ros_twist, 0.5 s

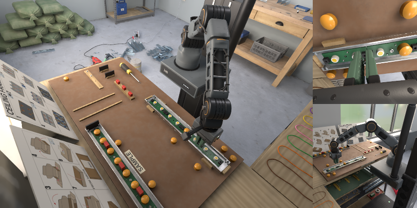R 413 417 82, 0 0 -100, 0 -100 0, 8. Base. Camera 850 581 680, -50 -50 -71, -77 64 9

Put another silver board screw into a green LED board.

twist: {linear: {x: -0.021, y: 0.090, z: -0.021}, angular: {x: 0.00, y: 0.00, z: 0.00}}
gripper: {position: 0.000}
cmd_vel: {linear: {x: 0.000, y: 0.000}, angular: {z: 0.000}}
